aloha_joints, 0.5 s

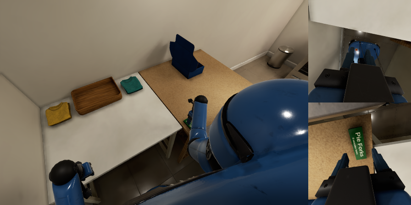R joints 47 16 73 0 -89 132, 388 -548 85, 0 0 -100, -1 100 0, 67. L joints -12 -11 131 -2 -111 11, 369 161 233, 16 0 -99, 0 -100 0, 31. Torso joints 826. Base. Head -31 52. Camera 95 -40 946, 53 -32 -78, -52 -85 0
[-0.211, -0.199, 2.291, -0.033, -1.931, 0.196, 0.33, 0.825, 0.281, 1.271, 0.002, -1.554, 2.309, 0.71, 0.826, 0.000, 0.000, 0.000, -0.549, 0.900]

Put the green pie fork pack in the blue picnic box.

[-0.212, -0.199, 2.291, -0.033, -1.931, 0.196, 0.33, 0.831, 0.323, 1.055, 0.003, -1.375, 2.300, 0.68, 0.826, 0.000, 0.000, 0.000, -0.548, 0.900]
